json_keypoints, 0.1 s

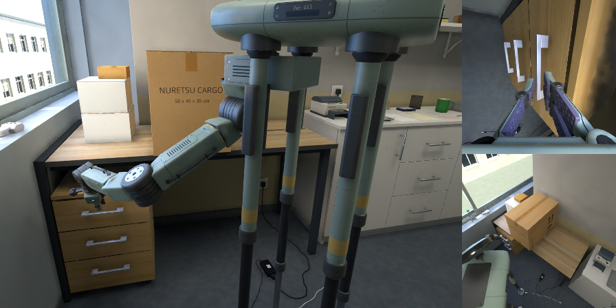R 831 153 569, 43 -38 -82, 61 -55 57, 17. Base. Camera -234 762 1194, 52 -79 -33, -83 -55 2
{"arm": {"points": [779.4, 198.5, 667.2, 820.2, 163.2, 558.4, 842.5, 143.2, 579.5]}, "base": [0.0, 0.0, 0.000]}

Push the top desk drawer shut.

{"arm": {"points": [752.7, 224.9, 689.8, 781.8, 198.2, 570.8, 825.6, 158.5, 612.4]}}
